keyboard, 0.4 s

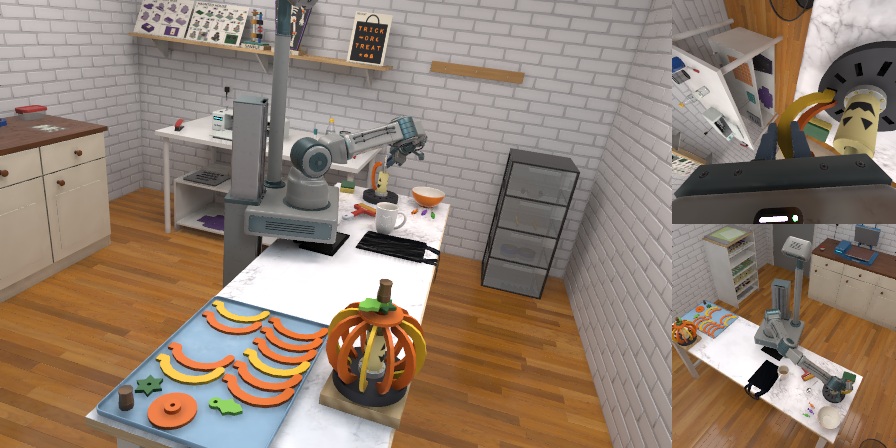R 308 581 2222, -42 72 55, -10 57 -82, 19. Base. Camera 738, 4 38 92, 99 -11 0

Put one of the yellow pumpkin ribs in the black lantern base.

> d1 f7 w1 x19
